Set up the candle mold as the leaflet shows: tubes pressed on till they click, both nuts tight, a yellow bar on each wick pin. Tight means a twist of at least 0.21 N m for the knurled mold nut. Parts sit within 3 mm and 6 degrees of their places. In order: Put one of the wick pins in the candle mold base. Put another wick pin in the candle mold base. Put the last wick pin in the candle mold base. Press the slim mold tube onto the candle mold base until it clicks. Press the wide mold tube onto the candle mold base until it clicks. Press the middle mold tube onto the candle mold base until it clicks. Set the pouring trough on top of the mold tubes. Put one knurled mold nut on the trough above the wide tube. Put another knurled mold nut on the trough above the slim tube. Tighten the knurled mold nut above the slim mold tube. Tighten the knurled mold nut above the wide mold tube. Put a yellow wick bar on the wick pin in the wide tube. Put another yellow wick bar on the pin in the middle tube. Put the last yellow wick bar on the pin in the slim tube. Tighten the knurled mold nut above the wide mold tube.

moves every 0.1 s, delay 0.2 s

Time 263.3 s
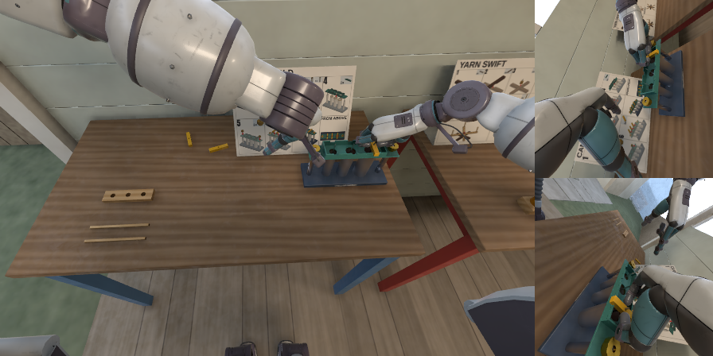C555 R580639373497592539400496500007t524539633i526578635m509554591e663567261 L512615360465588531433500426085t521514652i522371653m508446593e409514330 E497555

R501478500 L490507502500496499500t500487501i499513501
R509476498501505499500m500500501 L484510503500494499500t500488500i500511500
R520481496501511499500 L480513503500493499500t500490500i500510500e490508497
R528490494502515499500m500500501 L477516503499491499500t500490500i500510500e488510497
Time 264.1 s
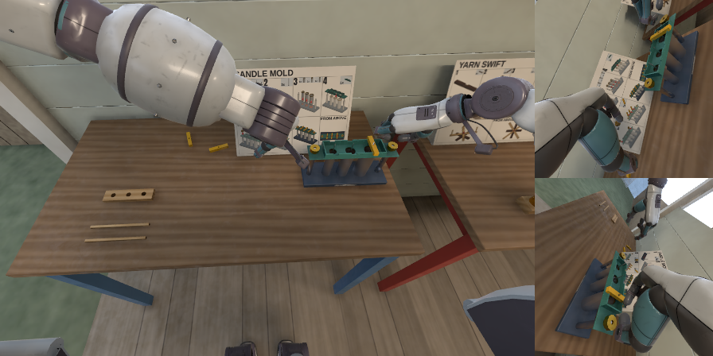C555 R592630372507591541402498521008t524538633i526578635m509554592e668556252 L500623363463590524446500416049t521491653i521397654m508446593e402521329 E497555

R534504493502518498500 L471519506499489499500t502493486i502509492e485512494
R534504494502518498500 L472519506499489498500t500494493i501509497e485511494
R533504494502517498500 L473518508500489498500t500492497e486513494
R527504495501514498500 L473520510500489499500t500496500i500501499e487515495
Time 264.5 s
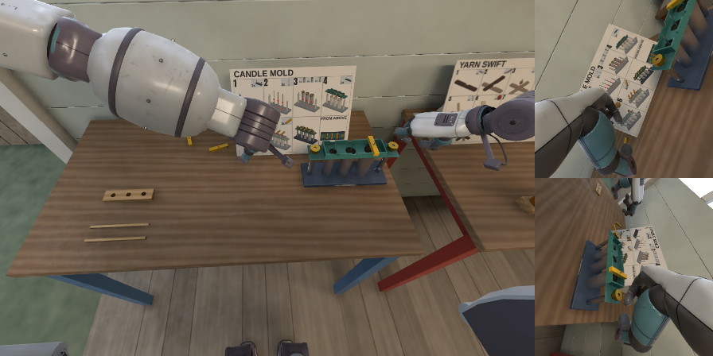C555 R607631368520590539412499547008t524538633i526578635m509554593e671547242 L488631365462591517460500408029t524477636i525409636m508446593e394527326 E497555

R519501497501511498500 L474518514500489499500t501497499i501504498m500500498e488513495
R511502498501507499500 L475518515499489498500t500504500i500502500m500500501e490513496
L476519517499489498500t500501500m500500501e491513497
L477517520500489498500t500497500e494513497
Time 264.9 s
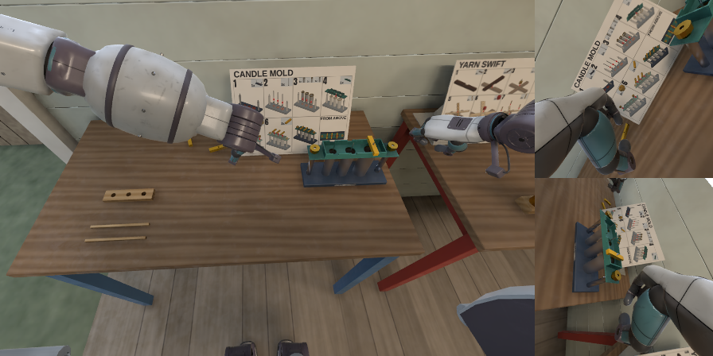C555 R620632366531588535425500566008t524538633i526578635m509554593e671541238 L475640370462592509478500402019t525471633i526417634m508446592e388533324 E497555

L479516523501488498500e497512498
L481516524501489498500
L482516525500489498500t500495498i501506498m500500498
L483515526500489498500t499500500i500500501m500500499
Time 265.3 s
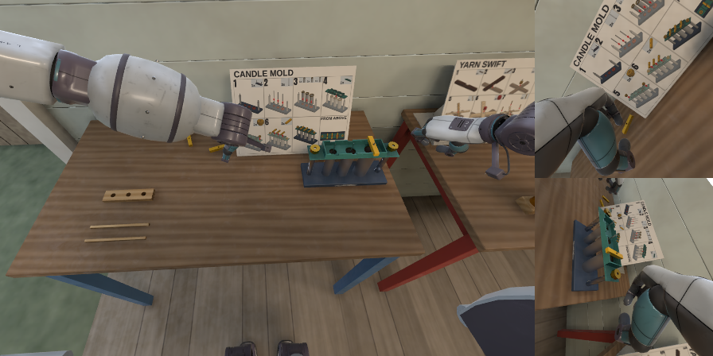C555 R620632366531588535425500566008t524538633i526578635m509554593e671541237 L465648378464593502495500400017t525469633i526417635m508446593e386538323 E497555

L483514528501489499500t500499501i500498501m500500501e505510502
L483515527501490499500m500500501e506510503
L484514527501490498500i500499500e506511503
L485517525500489498500e506514503
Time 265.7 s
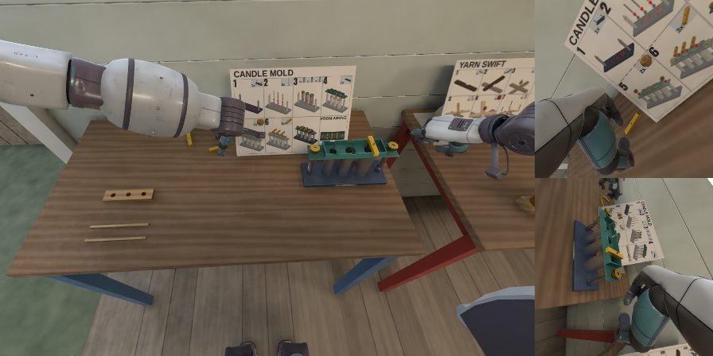C555 R620633366531588535425500566008t524538633i526578635m509554593e672541237 L457655390467594496512500401015t524467633i526417636m508446593e386544323 E497555

L486517524501489498500e508514503
L489519518501491498500e508515503
L493520511501492499500e508515503
L497517506501493499500
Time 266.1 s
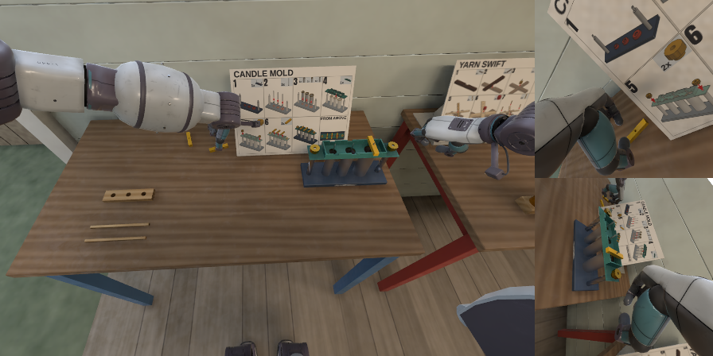C555 R620633366531588535425500566008t524538633i526578635m509554593e671541237 L451662400471595491528499404015t524467634i526417636m508446593e389550325 E497555

L499513503501495499500
L499508501
R500500500 L500504499501499500500
hold
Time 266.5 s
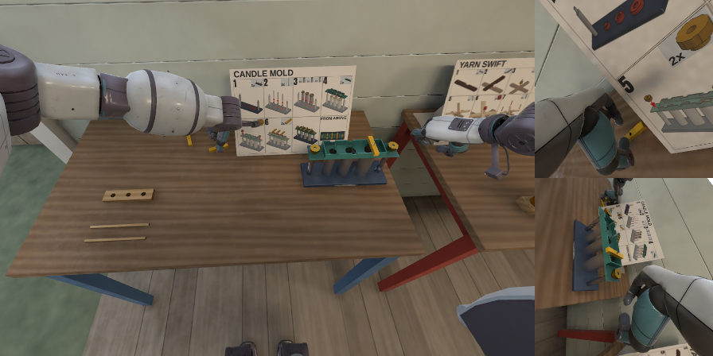C555 R620633366531588535425500566008t524538633i526578635m509554593e671541237 L450669402473596489537499407015t524467634i526417636m508446593e392555325 E497555

hold
hold
hold
L500507500t500497500i500503500
L500513499500501500500t500497499i500504499m500500499
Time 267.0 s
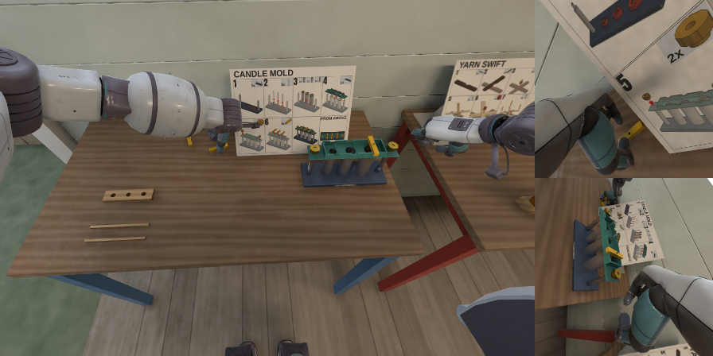C555 R620633366531588535425500566008t524538633i526578635m509554593e671541237 L450669402474596489537500407015t524467634i526417636m508446593e393556325 E497555

L500516499t500499500i500501500m500500501
L500512501t500499499i501502499m500500499e505505501
L500507500t500495498i501506498m500500497
Lt500499500i500500501m500500501
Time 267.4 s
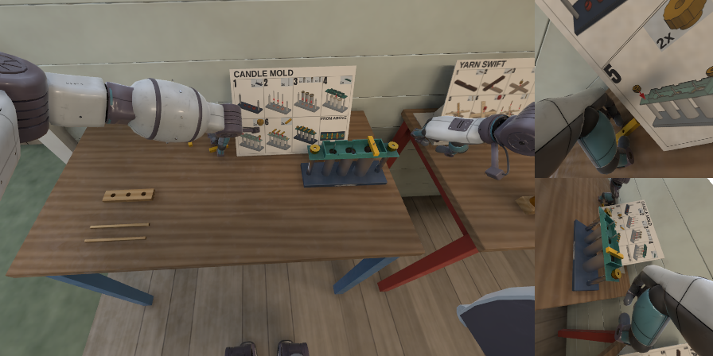C555 R620633366531588535425500566008t524538633i526578635m509554593e671541237 L450674402473596489536500407011t525464633i526419635m508446593e393559325 E497555

L500502499t500498500i500502500m500501500
Lt499502501i499496502m500500502
Lt500501501i500500502
L499501500t500498501i500503502
Lt500495500i500503501
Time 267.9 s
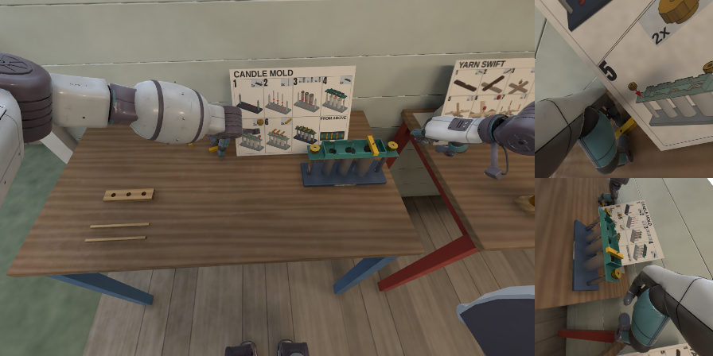C555 R620633366531588535425500566008t524538633i526578635m509554593e671541238 L450675403473596490536500407007t525462633i527423634m509446592e394560326 E497555

L499501500t500495500i500504501
Lt500496500i501504501
Lt500497500i501504501
Lt500500499i500501499m500500499
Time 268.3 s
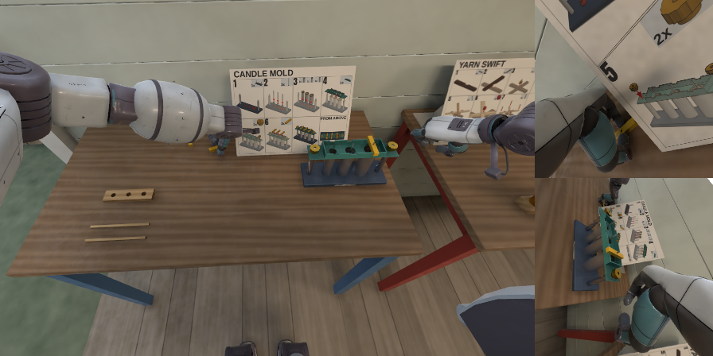C555 R620633366531588535425500566008t524538633i526578635m509554593e671541238 L450675403474596490536500407002t524458633i527426635m509446593e394560326 E497555

Lt500498498i500502498m500500497
L500502499t501496497i501504497m500501496
Li501503499m500500496
L500499500t501495498i501504499m500500496
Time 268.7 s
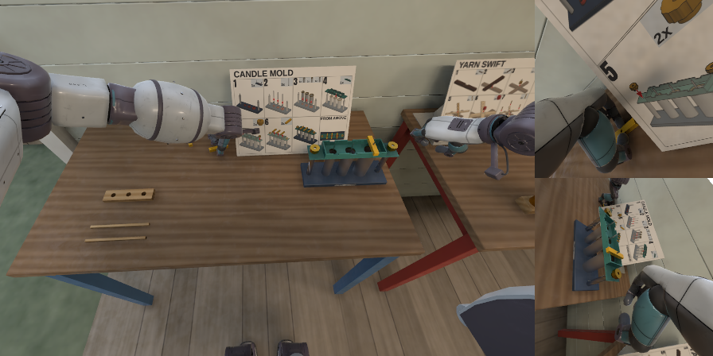C555 R620633366531588535425500566008t524538633i526578635m509554593e671541238 L450675403474596490536500407001t524458633i527427634m509446591e394560326 E497555

L500493500m500500496
L500486500t500497499i500504499m500500496
L500482500t500499500i500502500m500500496
L500484499
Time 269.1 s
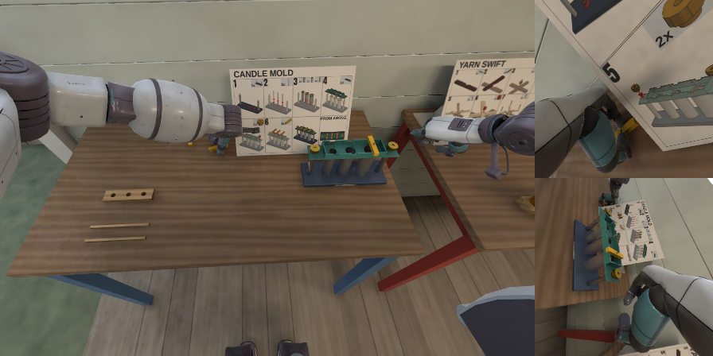C555 R620633366531588535425500566008t524538633i526578635m509554593e671541237 L450673402473596490536500407000t524457632i528427635m509446586e394559326 E497555

L500491500m500499499
L500497501i500502499
hold
hold
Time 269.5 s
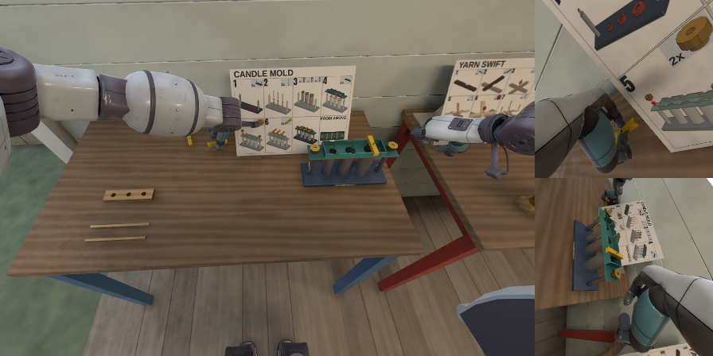C555 R620633366531588535425500566008t524538633i526578635m509554593e671541238 L450668403473596490536500407001t524458633i527427635m509445583e392556325 E497555

hold
hold
L500500499
L500499499
hold
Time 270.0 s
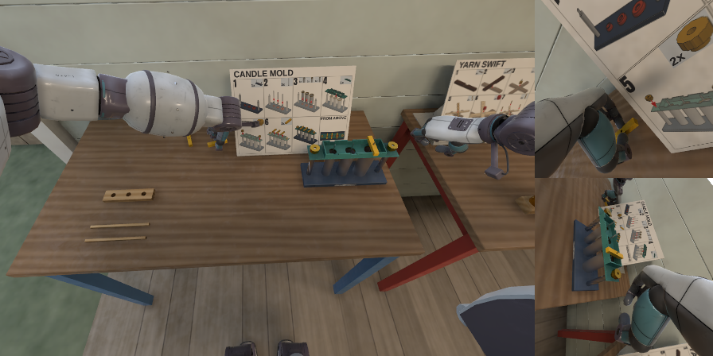C555 R620633366531588535425500566008t524538633i526578635m509554593e671541238 L450668403473596490536500407001t524458633i527427635m509445583e392556325 E497555

hold
hold
L503490494500504500500e495489500
L506477488500508500500e488480496
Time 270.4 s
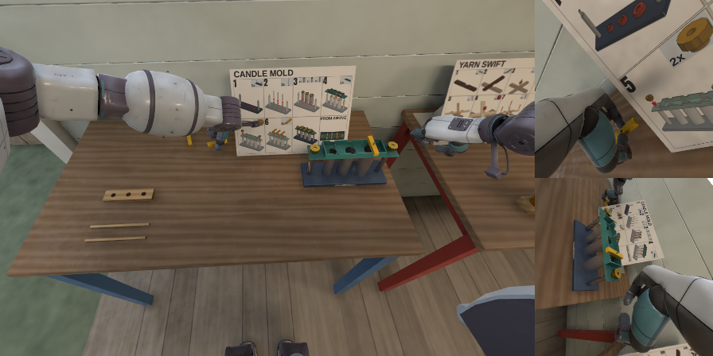C555 R620633366531588535425500566008t524538633i526578635m509554593e671541237 L450667402473596490536500407001t524458633i527427635m509445583e392556325 E497555

L507464483500513500500m500500501e481473492
L509457479500516500500i501503498e477469488
L510455475500517500500t501497499m500500499e475468486
L512453476500518500500i501504498m500500497e476468485
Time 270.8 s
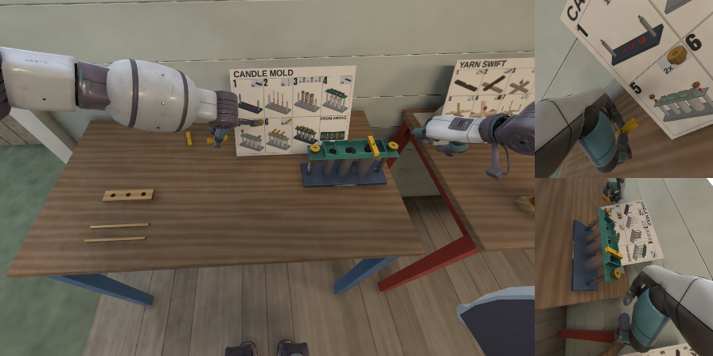C555 R620633366531588535425500566008t524538633i526578635m509554593e671541237 L452656397472596494522501403001t524458633i527427635m509445583e387548323 E497555

L515456477499518499500t501496498e479470485
L519460477499519499500t501495498i500504498m500499497e484473486
L524466478499519500500e490477491
L530473480499518500500i501505498e497482496
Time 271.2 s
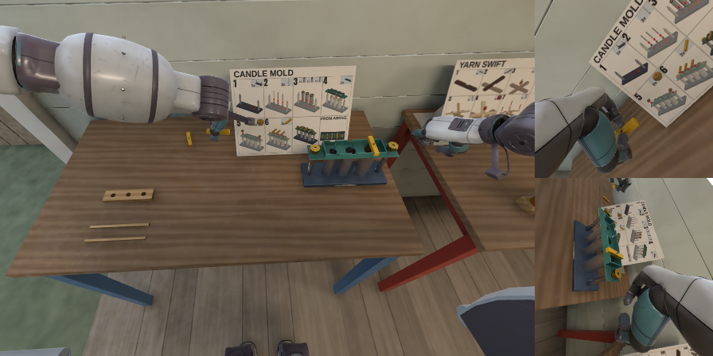C555 R620633366531588535425500566008t524538633i526578635m509554593e671541237 L458636387472596503495502400001t524458633i527428635m509445581e377535317 E497555

L537482482499518499500i501505498e505488502
L544485484500519499500e512490507
L548495484500519500500e518495512
L551499485500518500500e523498515
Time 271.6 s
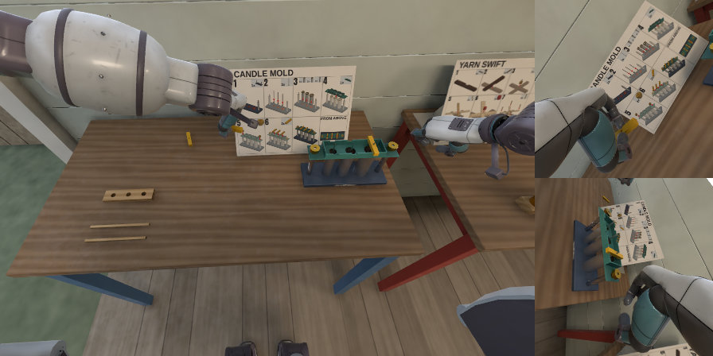C555 R620632366531588536425500566008t524538633i526578635m509554593e671541237 L472625379474596511468502405001t525457633i527428635m509444579e376527315 E497555

L552499486500518499500e525498515
L552500486500518499500e526500516
L552501486500518499500e527501516
L552500487499518499500e529500515
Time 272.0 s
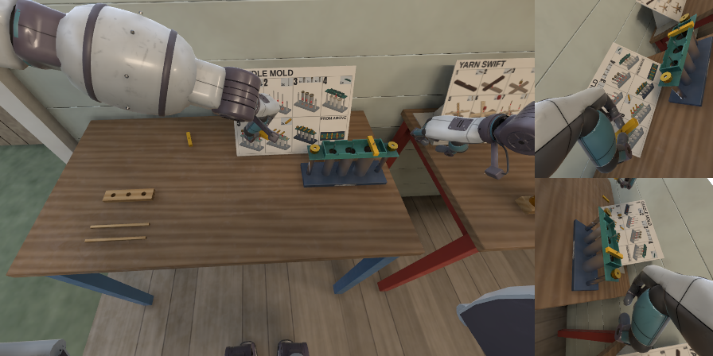C555 R620633366531588535425500566008t524538633i526578635m509554593e671541237 L494625373477596518443502418001t525457633i527428635m509444579e385525321 E497555

L552500487499518498500e530499513
L551501486500518498500e531499513
L551501486500518499500e532499513
L551501487500518499500e534499512
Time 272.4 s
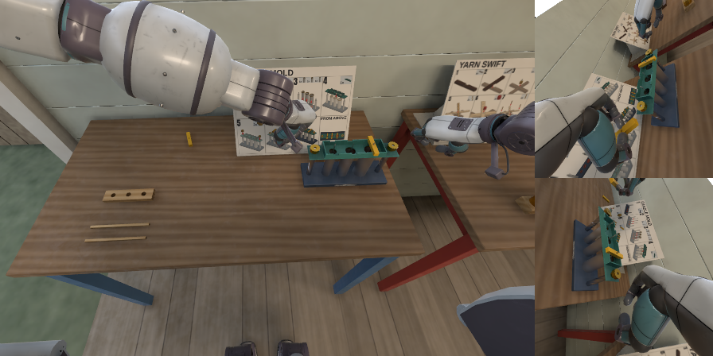C555 R620633366531588535425500566008t524538633i526578635m509554593e671541237 L517625367484596523423503436001t525457633i527428635m509444579e399524328 E497555

L551500491500519499500e536496511
L551500495500519499500e538494509
L549501505500518498500e540491508
L547501516500518498500e538495507
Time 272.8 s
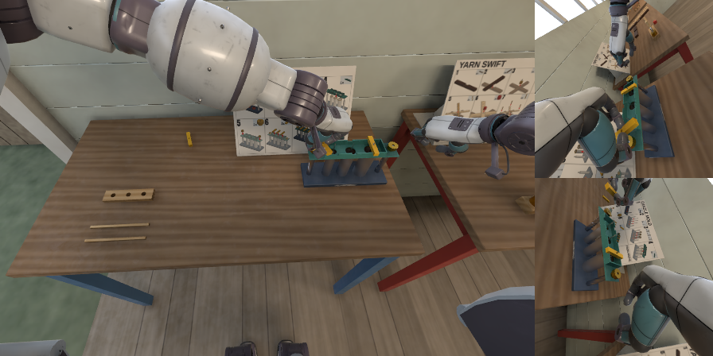C555 R620633366531588535425500566008t524538633i526578635m509554593e671541237 L540625362491596527409503460001t525457633i527428635m509444579e414522333 E497555

L542504524499518499500e532510507
L537506527499516499500e528516506
L524512521500510498500e517522505
L511518510500505498500e504530504
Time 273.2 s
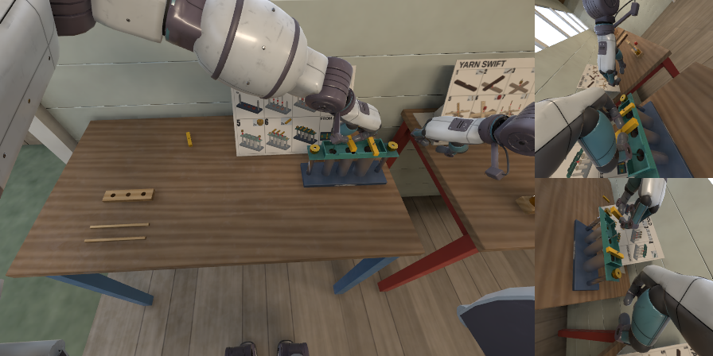C555 R620633366531588535425500566008t524538633i526578635m509554593e671541237 L560626369499596528401503485001t525457633i527428635m509444579e431522337 E497555

L502514504e497525503
Lt501496499i501504498e497510500
L499500500t500498500i500502499
Lt500499500m500501502
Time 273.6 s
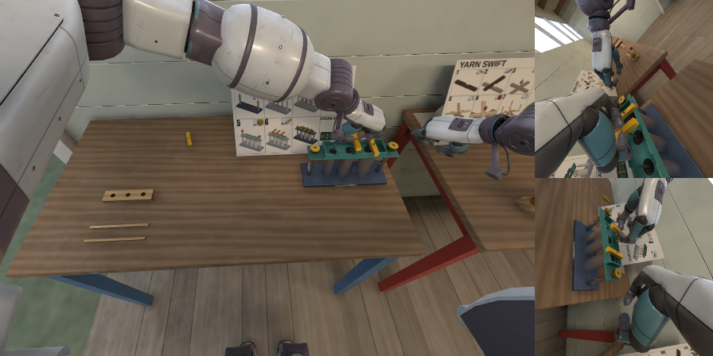C555 R620633366531588535425500566008t524538633i526578635m509554593e671541237 L565631373502596528400505492001t525457633i527428635m509444579e436531338 E497555

Lm500501503
Lm500501503
L500500501m500500502
L500500501
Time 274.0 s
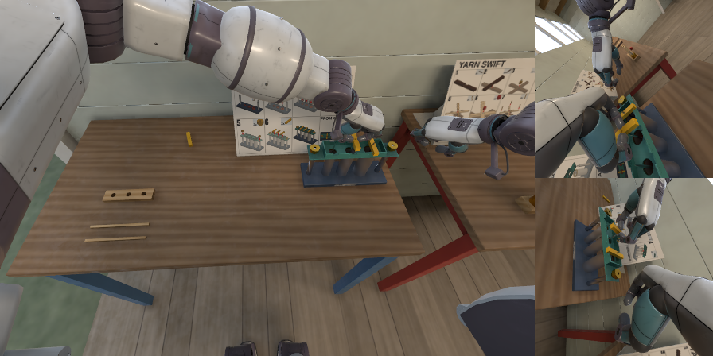C555 R620633366531588535425500566008t524538633i526578635m509554593e671541238 L565631373503596528400505492001t524458633i527428635m509445581e435532338 E497555

hold
hold
L500501500501500501500
L500503500501499502500
L501505500
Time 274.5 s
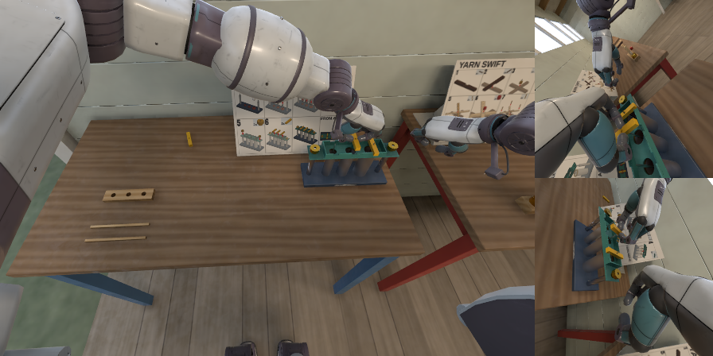C555 R620633366531588535425500566008t524538633i526578635m509554593e671541238 L565631373503596528400505492002t524458633i527428635m509445583e436532338 E497555

L501506500500499501500
L500508500
L500509500
L500506500
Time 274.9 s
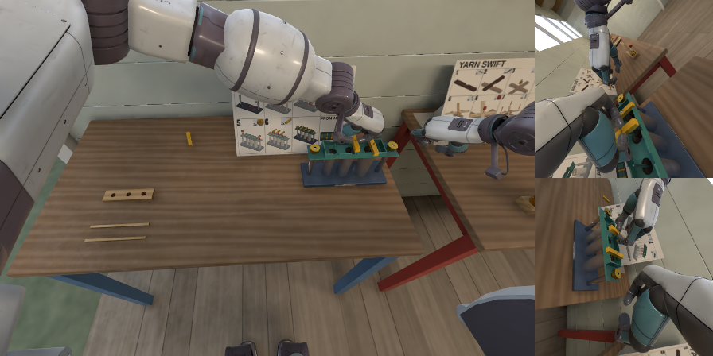C555 R620633366531588535425500566008t524538633i526578635m509554593e671541237 L565633373500596529400503491002t524458633i527428635m509445583e437533339 E497555

hold
hold
hold
hold
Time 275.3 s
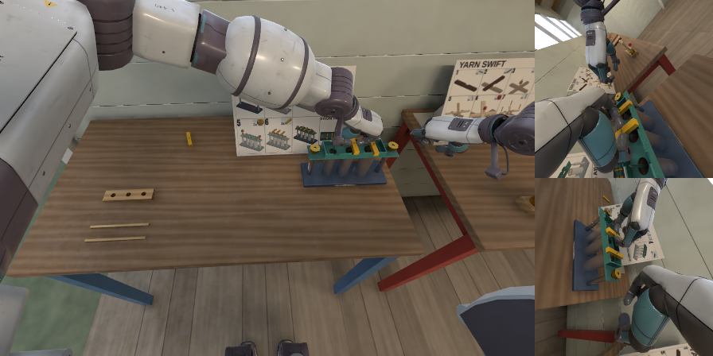C555 R620633366531588535425500566008t524538633i526578635m509554593e671541237 L565636373500596529400503491002t524458633i527428635m509445583e437535339 E497555

hold
L500503500
L500505500
L500506500501500500500
L500505501
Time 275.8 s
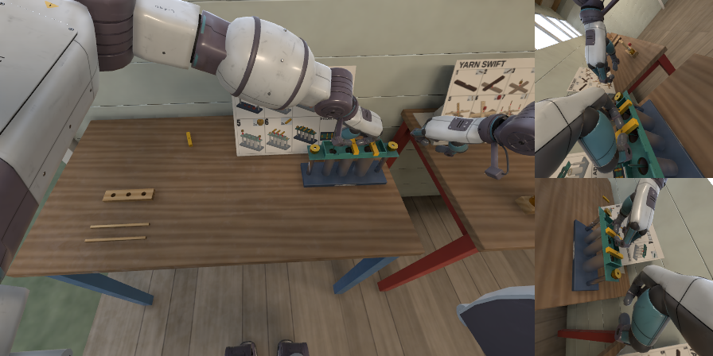C555 R620633366531588535425500566008t524538633i526578635m509554593e671541237 L565637373500596529400503491002t524458633i527428635m509445583e437535339 E497555

hold
hold
hold
hold
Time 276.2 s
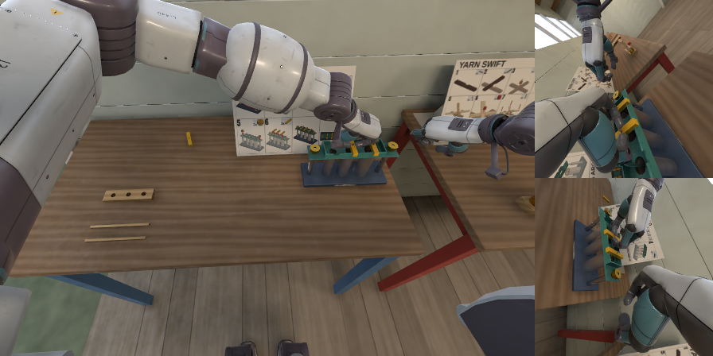C555 R620633366531588535425500566008t524538633i526578635m509554593e671541237 L565638374500596530400503491002t524458633i527428635m509445583e437537339 E497555

hold
L499500499
hold
L500500499
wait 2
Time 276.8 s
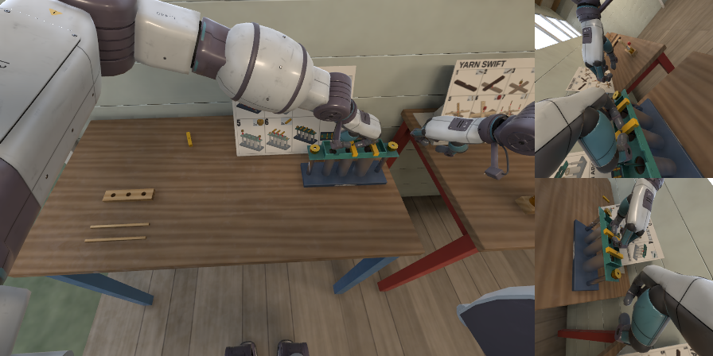C555 R620633366531588535425500566008t524538633i526578635m509554593e671541237 L565638373500596530400503491002t524458633i527428635m509445583e437537339 E497555

Li500501499m500500501
Lt500499500i500501500
Lt500501500i500499500m500500499
Lm500500499
Lt500501500i500499500
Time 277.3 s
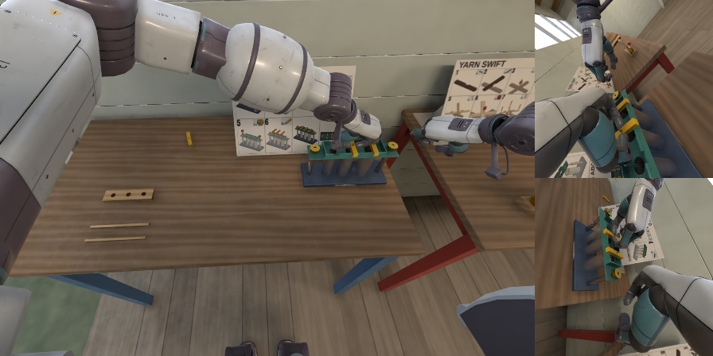C555 R620633366531588535425500566008t524538633i526578635m509554593e671541237 L565638373500596530400503491002t524459633i527427635m509445583e437537339 E497555

Lt500501500i500499500
Lt500504500i499497500
Lt500503500
Li500497500m500501504
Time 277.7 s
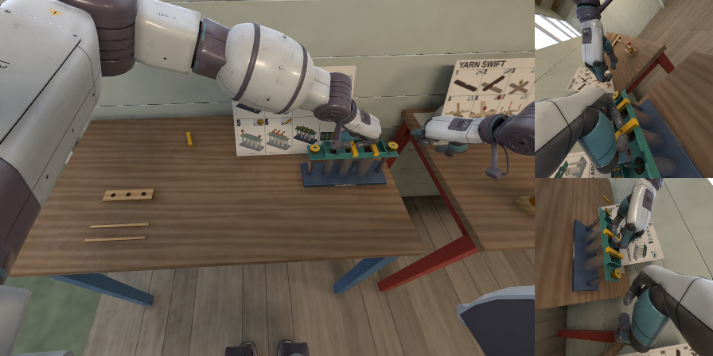C555 R620633366531588535425500566008t524538633i526578635m509554593e671541237 L565638373500596530400503491004t524460633i527426635m509445582e437537339 E497555

Lm500501507
Lt500499500i500499500m500500507
Lm500500506
hold
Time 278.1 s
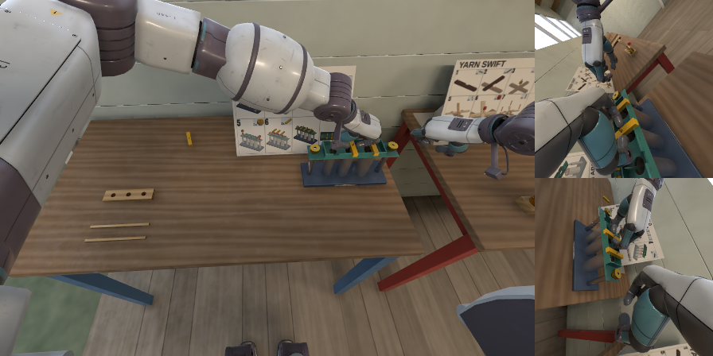C555 R620633366531588535425500566008t524538633i526578635m509554593e671541237 L565638373500596530400503491008t524463633i527422635m509446588e437537339 E497555

hold
L500488500t500504500i499496500
L497476500t500505500i499495500m500500501e496479499
L485469504e486471497
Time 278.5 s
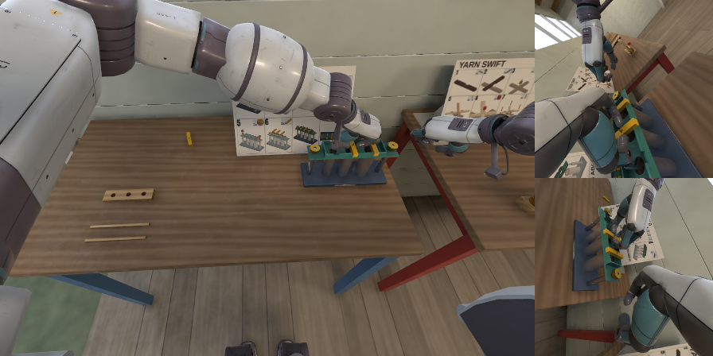C555 R620633366531588535425500566008t524538633i526578635m509554593e671541237 L565638373500596529400503491007t524462633i526422635m509446592e437537339 E497555

L472472507499499500500e475473495
L460476512499498500500e465477492
L453481514500498500500e461480490
L450484515500498500500
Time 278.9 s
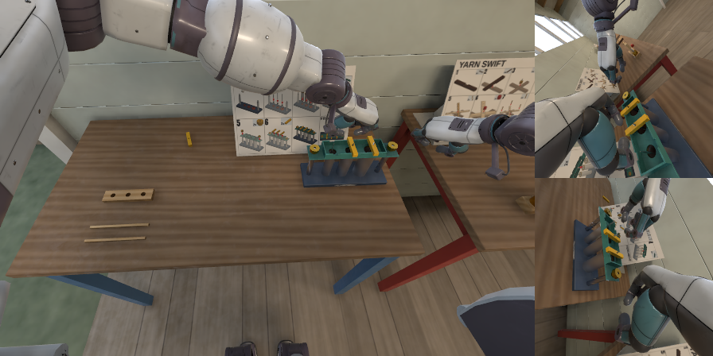C555 R620633366531588535425500566008t524538633i526578635m509554593e671541237 L557625375500596530401503490014t524466633i526417635m509446593e430527337 E497555

L450486516499498501500
L450487516499498501500e463486486
L451488515500498501500e463488485
L450490515500498501500e463493485
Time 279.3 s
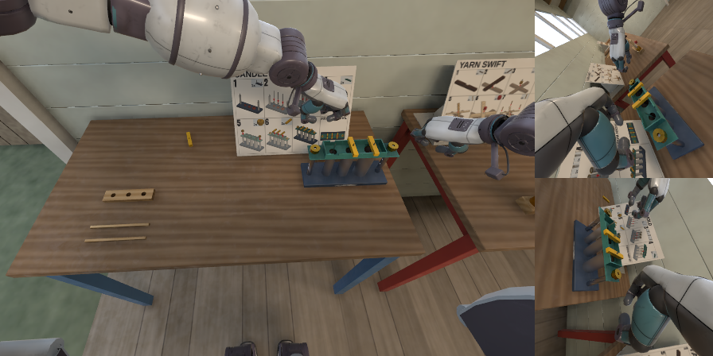C555 R620633366531588535425500566008t524538633i526578635m509554593e672541237 L536618382499595530401503487014t524466633i526417635m509446593e413520333 E497555

L449493515499498501500e463498484
L448495516499497500500e463501483
L449496516e465504483
L449500515500498501500
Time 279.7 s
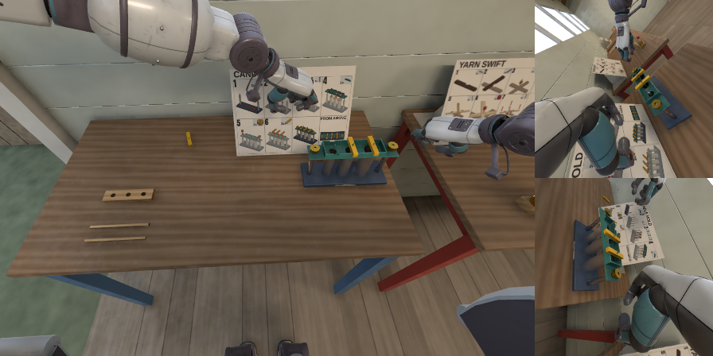C555 R620633366531588536425500566008t524538633i526578635m509554593e671541237 L513614389498595530401503484014t524466633i526417635m509446593e397517326 E497555

L449499516500498501500
L449500516500498501500e469511482
L449502516499498501500e472511482
L450504516500497501500e474513482
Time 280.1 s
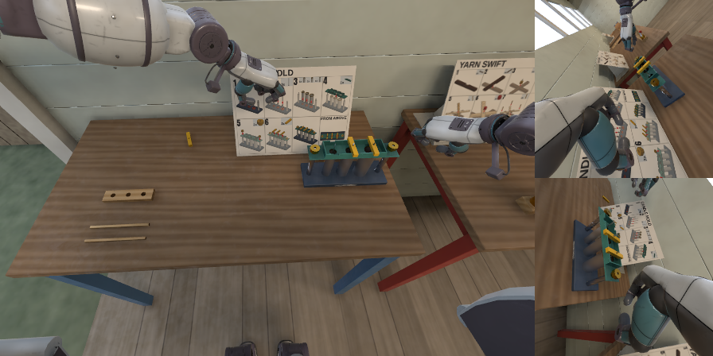C555 R620632366531588535425500566008t524538633i526578635m509554593e671541237 L491614395496595530402502481014t524466633i526417635m509446593e381520318 E497555

L450508516e476516483
L452517514500498501500e479519486
L454523514500497500500e483520488
L458530513e487522490
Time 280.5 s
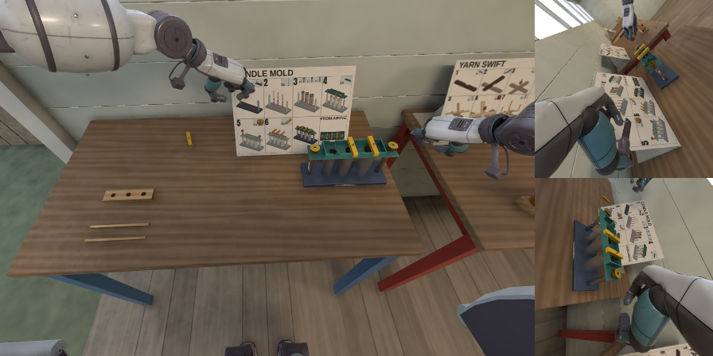C555 R620633366531588535425500566008t524538633i526578635m509554593e671541237 L469616402495595530402502478014t524466633i526417635m509446593e369526310 E497555

L462533512500498501500
L465539510500498501500
L467541510500498501500
L468542510500498501500e497526496
